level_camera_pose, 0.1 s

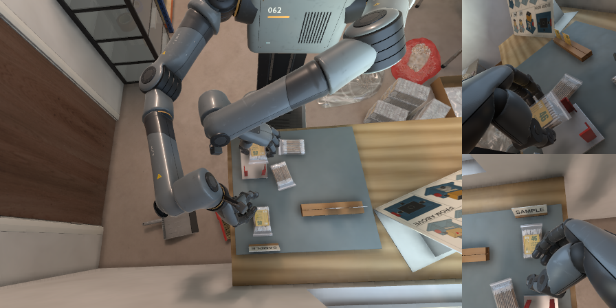R 11 657 98, 65 63 42, -24 70 -68, 25, tips 17 26 123, 25 68 125, 6 67 125, -13 40 66. L 33 668 250, 2 100 -8, -100 2 4, 48, tips 17 -13 124, 26 -78 125, 6 -76 125, -17 -97 121. Base. Camera 786, -7 94 34, 100 7 0
R503664275565563542476570432025t500500500i500500500m500500500r500500500 L508667313502600492400502504048t500500500i500500500m500500500r500500500 B500500500

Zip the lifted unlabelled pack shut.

R503664274565563542476570432026m500501500 L506672312502600491400502504033t502480498i499512498m500507498
